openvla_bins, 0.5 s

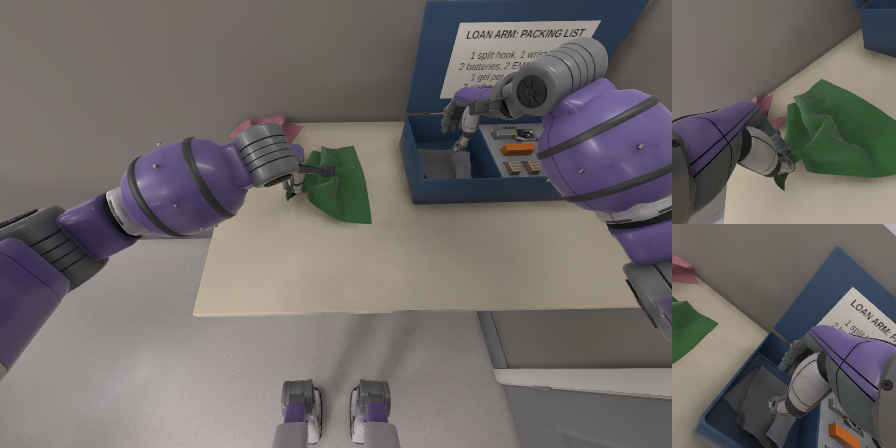R 248 -186 538, 0 45 89, -12 -89 45, 40, tips 15 20 124, 21 74 125, 4 74 125, -13 75 121. L -84 -86 563, 0 50 87, 6 87 -50, 0, tips 15 -38 126, 21 -52 126, 4 -52 126, -12 -47 122. Base. Head 0 60. Camera 1285, 0 -50 -87

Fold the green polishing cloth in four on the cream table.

77 155 114 126 126 124 106 128 128 128 128 128 128 128 128 128 128 128 128 114 137 136 128 134 138 0 128 128 128 128 128 128 128 128 128 128 128 128 128 128 128 128 128
